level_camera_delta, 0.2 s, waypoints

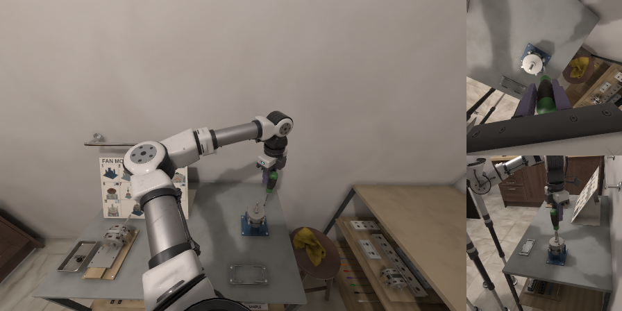R 136 420 432, 0 100 0, 74 0 67, 29. Base. Camera 707, 0 58 81, 100 0 0

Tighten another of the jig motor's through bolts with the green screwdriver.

R506500490500439500490 B499500500
